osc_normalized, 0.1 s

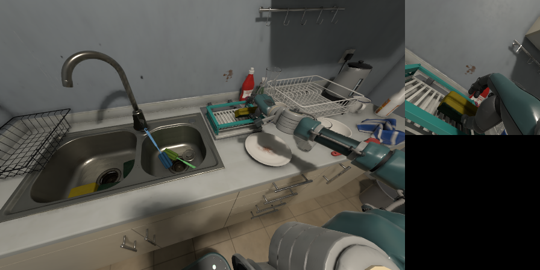R 537 -488 984, 66 -11 -74, 73 -13 67, 44, tips 15 17 124, 24 76 125, 6 76 125, -10 40 66, -21 39 59. Base. Head -25 44. Camera 125 -40 1349, 65 -30 -70, -42 -91 0

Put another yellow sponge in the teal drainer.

[-0.001, 0.004, 0.075, 0.000, 0.000, 0.000, -0.01, 0.006, -0.019, 0.000, 0.000, 0.020, 0.000, 0.000, 0.019, 0.000, 0.000, 0.000, 0.000, 0.000, 0.000, 0.000, 0.000, 0.000, 0.000, 0.000, 0.000]
